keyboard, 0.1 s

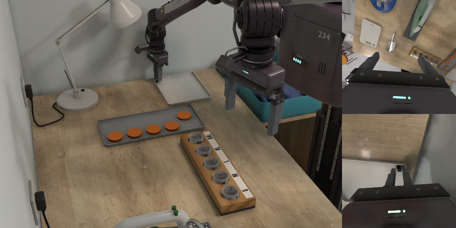R -69 945 1800, 0 100 0, -48 0 88, 19. L 154 505 788, 0 100 0, -59 0 81, 110. Base. Camera 1774, -1 53 84, 100 1 0

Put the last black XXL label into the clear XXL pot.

R> f4
